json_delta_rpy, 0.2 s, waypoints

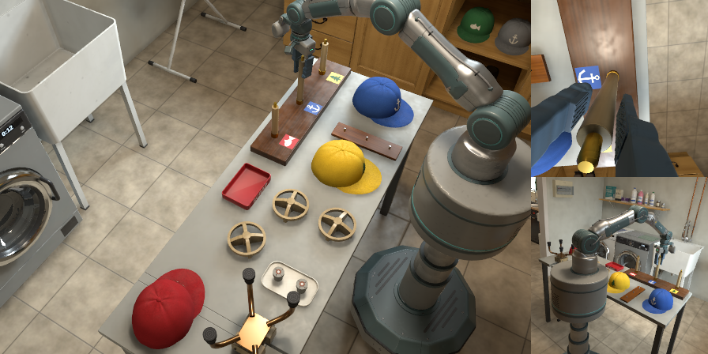R 749 -34 191, -1 0 -100, 98 -17 -1, 34. Base. Camera -143 1102 1422, 41 -44 -80, -73 -68 0

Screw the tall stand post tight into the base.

{"arm": {"position": {"x": -1.1, "y": 8.3, "z": 0.5}, "rotation": {"roll": 0.7, "pitch": -0.2, "yaw": 31.5}}, "base": {"forward": -0.1, "left": 0.1, "turn_left": 0.0}}
